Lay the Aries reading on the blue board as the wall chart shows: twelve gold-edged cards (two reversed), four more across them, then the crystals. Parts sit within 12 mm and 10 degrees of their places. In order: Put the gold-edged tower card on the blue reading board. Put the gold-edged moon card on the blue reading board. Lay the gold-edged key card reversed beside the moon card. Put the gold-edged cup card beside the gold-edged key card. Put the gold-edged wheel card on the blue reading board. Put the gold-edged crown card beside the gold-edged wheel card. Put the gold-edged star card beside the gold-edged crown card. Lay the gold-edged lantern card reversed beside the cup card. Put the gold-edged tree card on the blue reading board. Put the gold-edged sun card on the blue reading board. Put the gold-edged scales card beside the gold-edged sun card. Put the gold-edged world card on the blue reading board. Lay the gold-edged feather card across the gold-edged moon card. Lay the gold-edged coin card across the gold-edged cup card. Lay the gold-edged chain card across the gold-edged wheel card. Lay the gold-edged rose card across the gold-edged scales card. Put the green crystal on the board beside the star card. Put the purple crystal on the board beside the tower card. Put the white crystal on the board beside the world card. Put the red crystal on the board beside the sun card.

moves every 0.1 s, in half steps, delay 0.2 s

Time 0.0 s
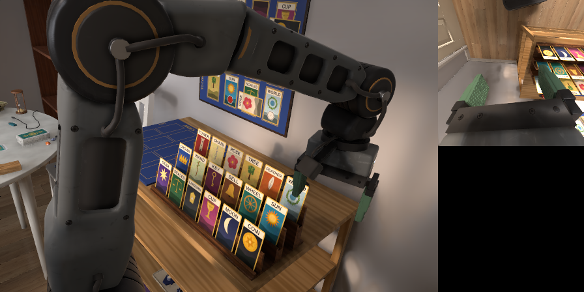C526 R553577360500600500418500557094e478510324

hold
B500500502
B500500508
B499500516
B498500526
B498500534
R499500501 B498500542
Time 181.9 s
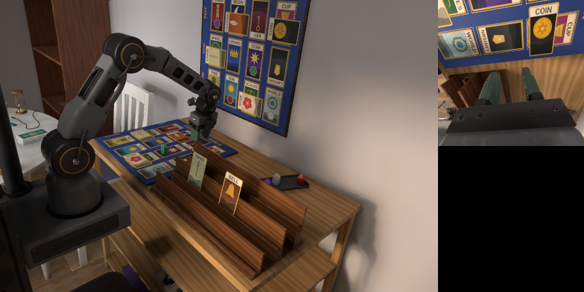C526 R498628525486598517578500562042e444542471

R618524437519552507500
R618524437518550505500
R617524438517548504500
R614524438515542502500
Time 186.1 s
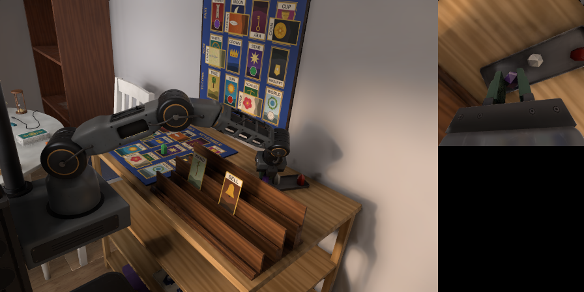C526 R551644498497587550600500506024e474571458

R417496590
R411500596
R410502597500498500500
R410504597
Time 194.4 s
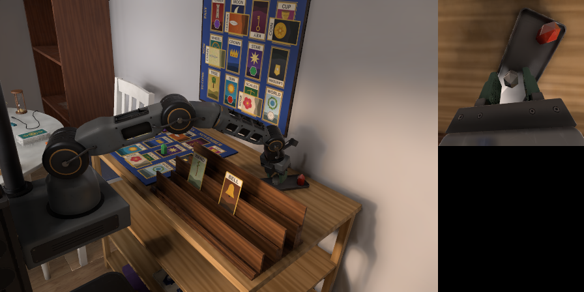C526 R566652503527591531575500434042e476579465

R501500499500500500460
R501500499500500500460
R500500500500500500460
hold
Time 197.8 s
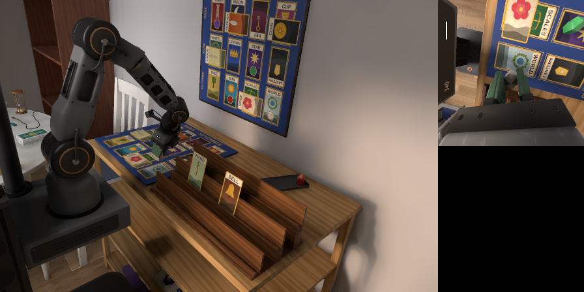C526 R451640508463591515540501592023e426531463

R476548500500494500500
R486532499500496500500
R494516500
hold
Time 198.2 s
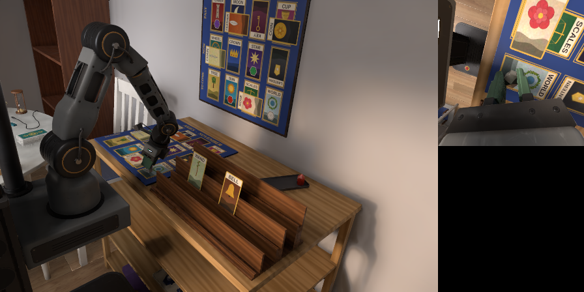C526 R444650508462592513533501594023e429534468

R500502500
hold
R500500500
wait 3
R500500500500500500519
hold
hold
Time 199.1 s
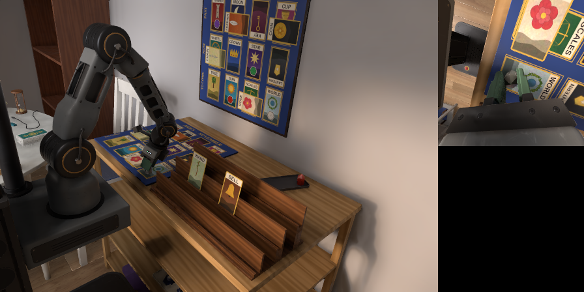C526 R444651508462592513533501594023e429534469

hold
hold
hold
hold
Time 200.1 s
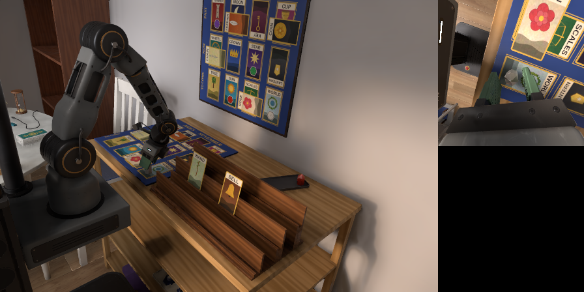C526 R444645508462592513533501594042e425531464

R572424500501522504500
R598430501503532506500
R613434501504542507500
R623442500505552509500
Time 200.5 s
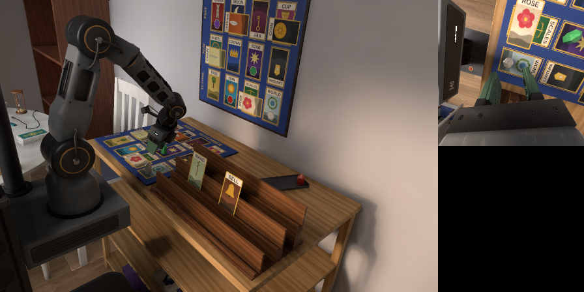C526 R456628509462590519544500590042e424529458

R629456500508558509500
R632474500509562508500
R633490502511566506500
R633502502512568505500
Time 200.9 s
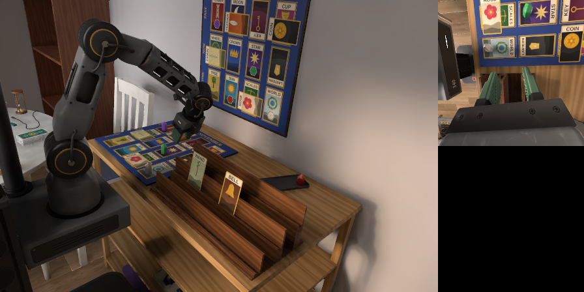C526 R482617508467587536574501567042e433532457

R630510502512570505500
R629516500514570504500
R628522499514570501500
R629528497514570498500
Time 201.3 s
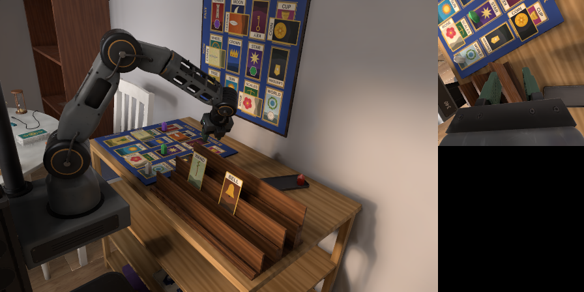C526 R509618508485582555597501525042e445538457

R630532499513570496500
R632534497513570496500
R635536495513570494500
R638536492512568492500
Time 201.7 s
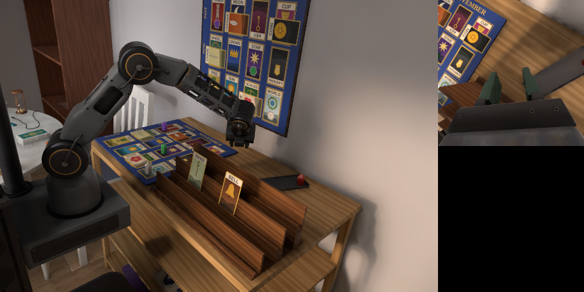C526 R535623508515576563597500476042e456547458

R639536494510566491500
R638536492509562492500
R634536493508556491500
R618534494505544490500
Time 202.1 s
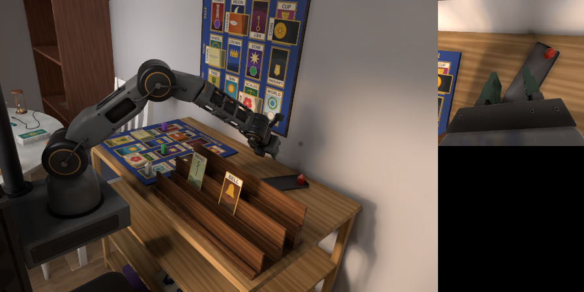C526 R564630506547570554576500434042e467560461

R595532495503534492500
R570530497503524495500
R548528500502514496500
R531524502500508497500
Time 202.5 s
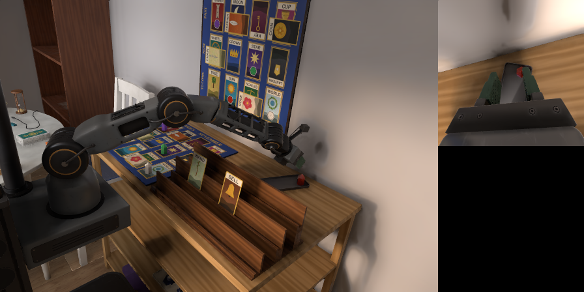C526 R586637504564566540553500415042e476580464

R518518502
R508510500
R503504500500502500500
hold
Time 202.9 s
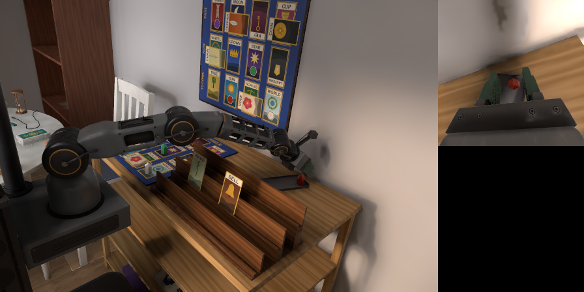C526 R592641504567565537549500413042e479590464

hold
R499512501
R499522501
R499532501
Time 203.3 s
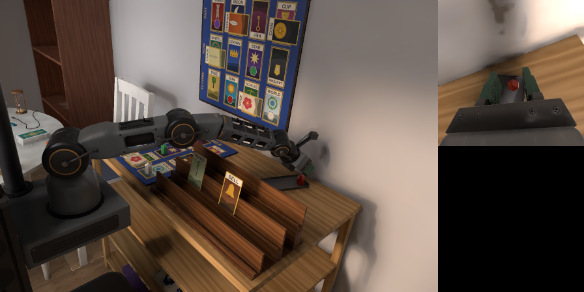C526 R592642504567565537548500412042e479590465

R500532500500502497500
R500530500
R500524500500500500500
R500514500
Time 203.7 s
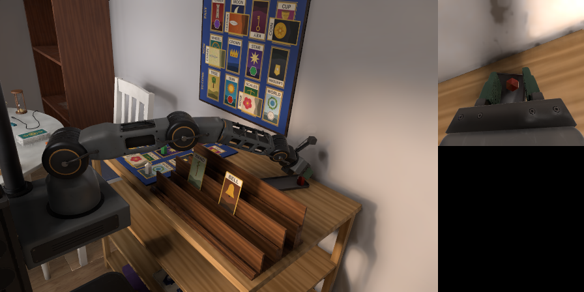C526 R592648504568564536548499412042e479593465

hold
hold
hold
R500500500500500500460
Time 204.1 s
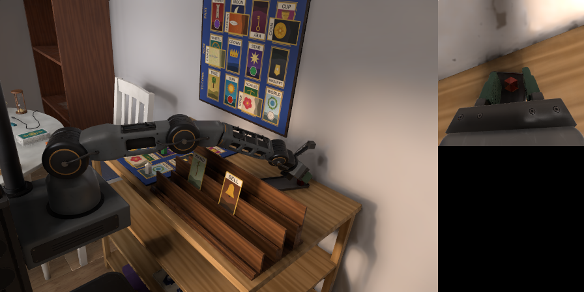C526 R592650504567564536548499412042e479595465

R500500500500500500460
R500500500500500500460
hold
R500500500500500500461
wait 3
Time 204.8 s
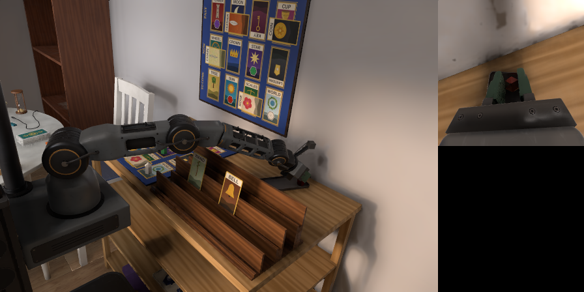C526 R592651504567564536548499412024e479595465

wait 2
R494480503500500503500
R486460505498498507500
R470446511497494508500
R454450514497488511500
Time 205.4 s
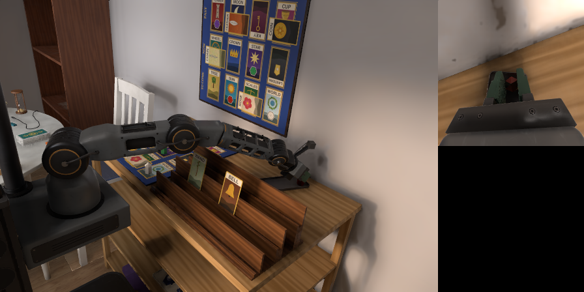C526 R591648505566565537548500412023e479591465

R432458520498484510500
R415466525498478507500
R393470531501470504500
R382470533503464500500
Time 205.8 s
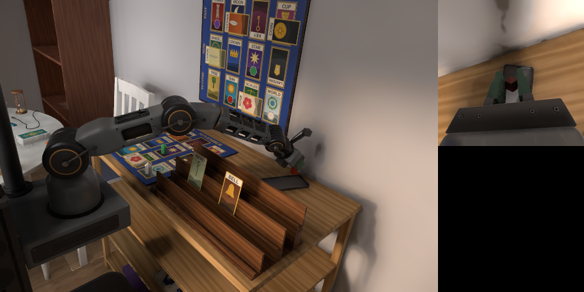C526 R580639508559570541556502417023e473572465

R378470531506460495500
R381470532505460490500
R378470531505456490500
R369470537505450493500
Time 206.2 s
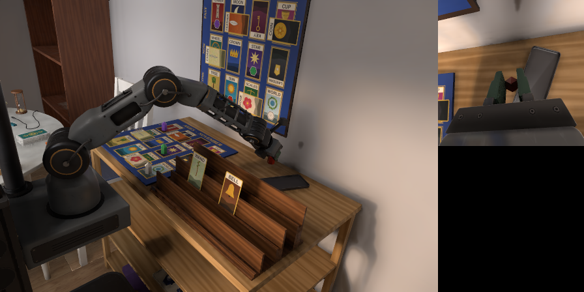C526 R556632514548568556575502433023e461554463

R366470537503444497500
R363470536501442499500
R362470535500440500500
R361472536500438500500
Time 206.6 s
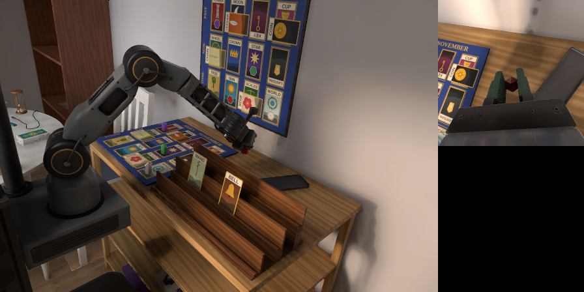C526 R530626522528565571593500463023e450543462

R362482535500438500500
R359490535501436501500
R358498533500436503500
R358506530499436501500
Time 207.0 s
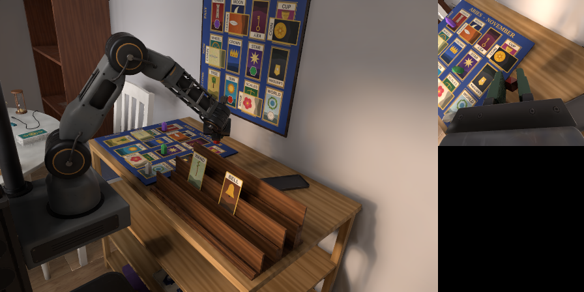C526 R501621529497565576600499505023e441537462

R361518531500438500500
R364528531500440500500
R365536529499444501500
R367540528500446503500
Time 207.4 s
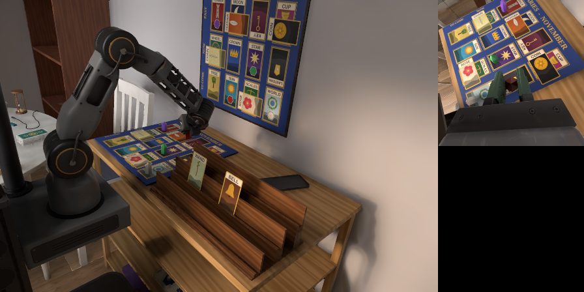C526 R472623535464565567588500547023e436536466

R368542527501448501500
R370544525500450500500
R371542527500454500500
R374542527500458500500
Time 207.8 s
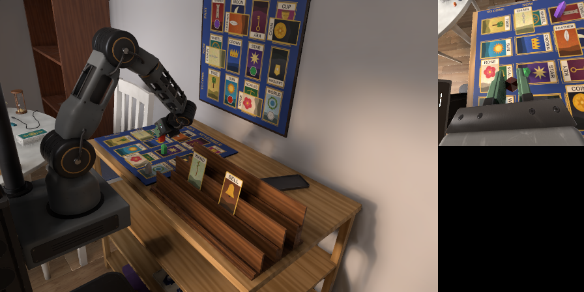C526 R445631541442565549565500576023e432538475

R382542525500466500500
R397540523500472500500
R420542518501480501500
R443544514501486501500
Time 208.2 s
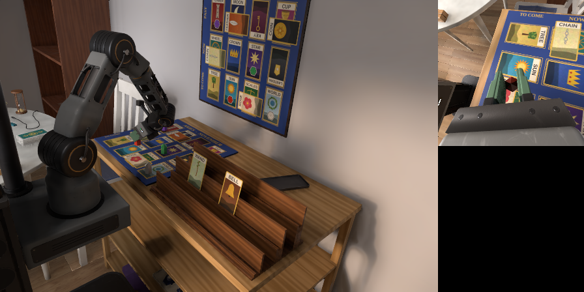C526 R420640546431565531541500591023e427541485

R465540509
R481530506500496500500
R491516502
hold
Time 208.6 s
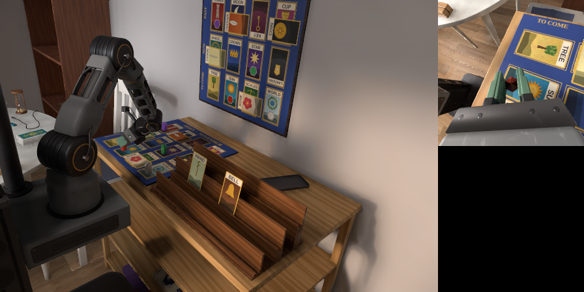C526 R409647548428564526533500594023e425545491

hold
R500500500
hold
hold
hold
R500500500500500500519
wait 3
